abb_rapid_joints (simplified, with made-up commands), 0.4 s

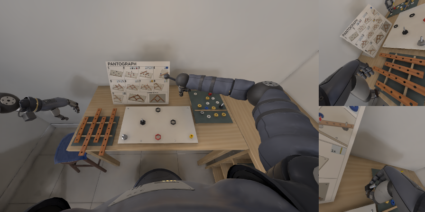R joints 74 39 -92 91 40 -81 99, 617 -244 99, 0 0 -100, 78 -63 0, 8, tips 15 31 124, 15 61 125, 7 45 63, -10 42 56, -22 42 51. L joints 65 81 -77 95 108 -48 -39, 502 413 154, 0 0 -100, -74 67 0, 42, tips 15 -18 124, 21 -75 125, 4 -75 125, -12 -76 122, -28 -78 109. Torso joints 736. Base. Head -9 53. Camera 124 -11 640, 60 -9 -80, -15 -99 0
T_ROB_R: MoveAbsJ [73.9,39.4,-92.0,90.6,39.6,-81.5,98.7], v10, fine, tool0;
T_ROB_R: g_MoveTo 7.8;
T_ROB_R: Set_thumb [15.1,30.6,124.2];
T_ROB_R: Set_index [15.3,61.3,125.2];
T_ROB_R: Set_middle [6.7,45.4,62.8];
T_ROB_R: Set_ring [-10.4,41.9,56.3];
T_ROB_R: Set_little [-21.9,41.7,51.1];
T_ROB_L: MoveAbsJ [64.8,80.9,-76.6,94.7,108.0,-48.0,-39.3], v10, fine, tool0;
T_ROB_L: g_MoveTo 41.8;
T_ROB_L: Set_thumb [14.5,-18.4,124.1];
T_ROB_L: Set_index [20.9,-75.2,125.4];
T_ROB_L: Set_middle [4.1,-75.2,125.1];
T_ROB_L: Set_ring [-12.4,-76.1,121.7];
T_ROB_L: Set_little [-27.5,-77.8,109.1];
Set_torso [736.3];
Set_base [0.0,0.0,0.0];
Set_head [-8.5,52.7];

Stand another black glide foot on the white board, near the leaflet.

T_ROB_R: MoveAbsJ [73.7,29.2,-93.2,94.7,39.0,-91.3,108.4], v300, fine, tool0;
T_ROB_R: g_MoveTo 0.0;
T_ROB_R: Set_thumb [17.1,51.0,117.3];
T_ROB_R: Set_index [18.7,41.4,117.5];
T_ROB_R: Set_middle [6.7,44.9,63.0];
T_ROB_R: Set_ring [-10.1,41.7,56.5];
T_ROB_R: Set_little [-21.2,40.8,51.7];
T_ROB_L: MoveAbsJ [64.7,80.9,-76.6,94.7,108.1,-47.9,-39.4], v10, fine, tool0;
T_ROB_L: g_MoveTo 41.7;
T_ROB_L: Set_thumb [14.5,-18.1,124.1];
T_ROB_L: Set_index [20.9,-75.8,125.5];
T_ROB_L: Set_middle [4.1,-75.1,125.2];
T_ROB_L: Set_ring [-12.4,-76.0,121.7];
T_ROB_L: Set_little [-28.0,-77.9,109.3];
